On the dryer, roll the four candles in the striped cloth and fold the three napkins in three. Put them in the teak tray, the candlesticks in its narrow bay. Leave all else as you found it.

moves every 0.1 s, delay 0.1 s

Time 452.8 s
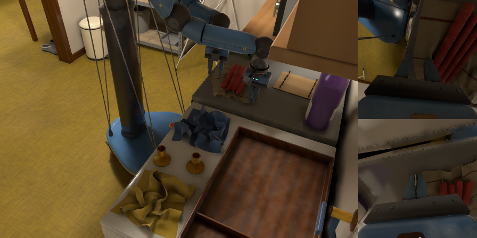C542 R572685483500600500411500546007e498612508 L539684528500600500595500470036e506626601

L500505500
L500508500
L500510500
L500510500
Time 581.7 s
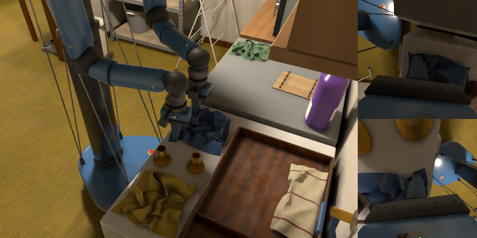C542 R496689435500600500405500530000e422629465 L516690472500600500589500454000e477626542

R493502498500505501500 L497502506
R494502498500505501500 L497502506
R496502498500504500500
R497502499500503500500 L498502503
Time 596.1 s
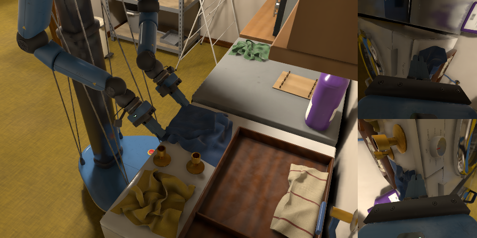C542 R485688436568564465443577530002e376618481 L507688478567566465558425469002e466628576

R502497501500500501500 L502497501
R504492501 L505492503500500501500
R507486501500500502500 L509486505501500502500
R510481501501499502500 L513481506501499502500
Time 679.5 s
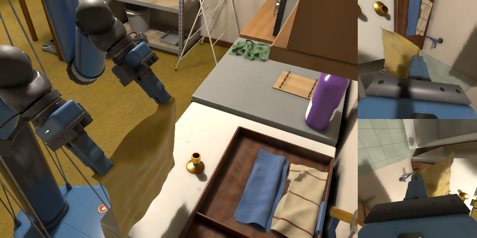C542 R466606333563571468437571532002e381627367 L491606382563571467563429467002e426625445

R502499506 L503500507
R503499509 L505499511
R505499511 L506499514
R506500513 L506500515
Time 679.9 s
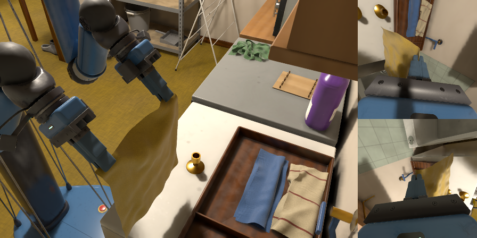C542 R467606336563571468437571532002e381627367 L493606385563571467563429467002e426625447

R506500514 L506500515
R505499514 L507499515
R505499513 L507499516
R506499513 L506499516
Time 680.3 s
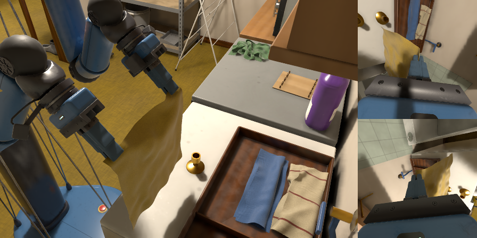C542 R470606342563571467437571532002e383626369 L496606392563571467563429467002e426626450

R506499514 L506500515
R505499513 L506500514
R504500510 L505499512
R503500507 L504499509
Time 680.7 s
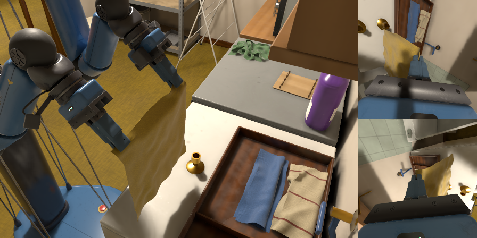C542 R472606347563571467437571532002e384626371 L499606398563571467563429467002e426626453

R502500505 L502500506
L501500503
hold
hold
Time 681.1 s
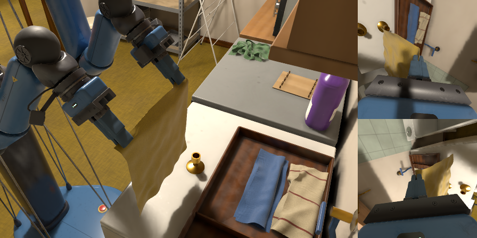C542 R473606349563571468437571532002e385626371 L500606400563571467563429467002e426627454

hold
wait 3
B500501500
B500504500
B500510500
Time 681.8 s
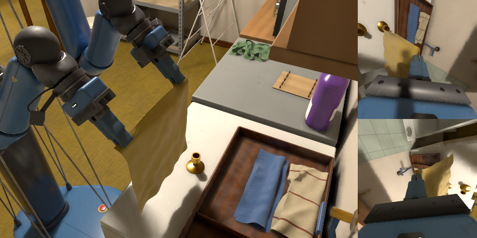C542 R473606349563571468437571532002e385626371 L500606400563571467563429467002e426627454

B500515500
R501499503 B499520500
B499525500
B499529500
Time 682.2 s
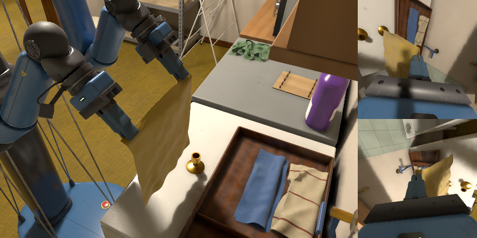C542 R476606355563571468437571532002e388626377 L503606407563571468563429467002e429627459

B500533500
B499537501
B499541501
B499545500
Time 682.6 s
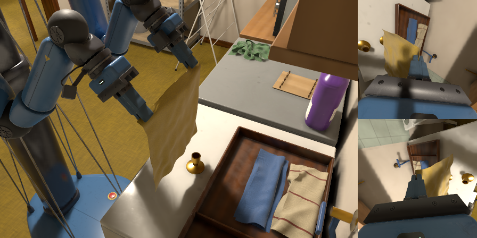C542 R483606369563571468437571532002e394626390 L509606420563571468563429467002e435627472

B499548500
B499551500
B499554501
B499556500
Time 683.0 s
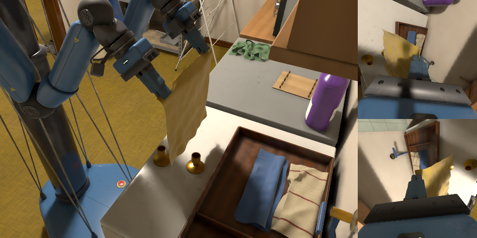C542 R493606389563571468437571532002e403626408 L519606440563571468563429467002e444627491

B498558500
B498559500
B499560501
B499560501
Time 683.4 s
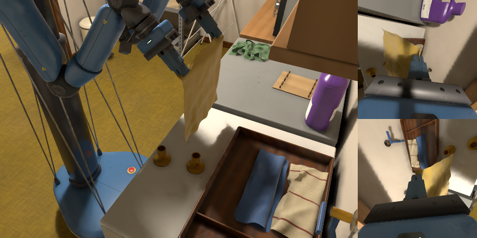C542 R503606409563571468437571532002e415626431 L529606461563571468563429468002e455627514

B499561500
B498561500
B499560500
B499559501
